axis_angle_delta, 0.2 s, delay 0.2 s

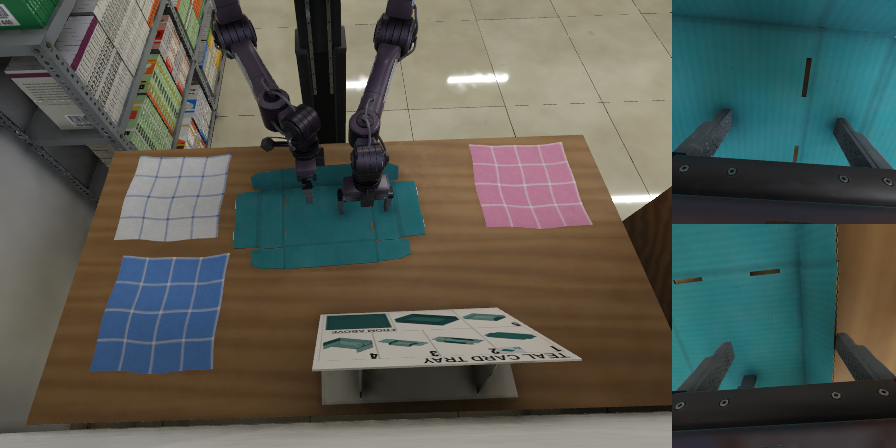R 403 -49 69, 2 -1 -100, -100 -1 -2, 110. L 465 95 15, 1 0 -100, -1 100 0, 110. Base. Camera 964 12 871, -47 0 -88, 5 100 -2

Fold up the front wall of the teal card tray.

right position: 0.9 0.1 0.0; rotation: 0.25 -0.88 -0.41 1.1
left position: -0.4 0.0 -1.3; rotation: 0.04 0.56 -0.83 1.3
base: 0.0 0.0 0.0
